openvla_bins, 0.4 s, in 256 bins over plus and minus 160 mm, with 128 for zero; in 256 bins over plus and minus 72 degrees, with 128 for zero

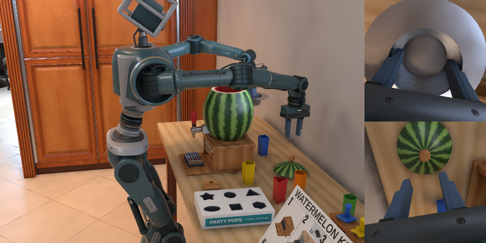R 454 49 1631, -1 94 33, -94 11 -33, 40. L 350 -119 1979, 16 92 35, 16 32 -93, 64. Base. Camera 750, -1 -95 -33

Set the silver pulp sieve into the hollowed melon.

128 128 128 128 128 128 94 96 96 70 128 149 134 155 128 128 128
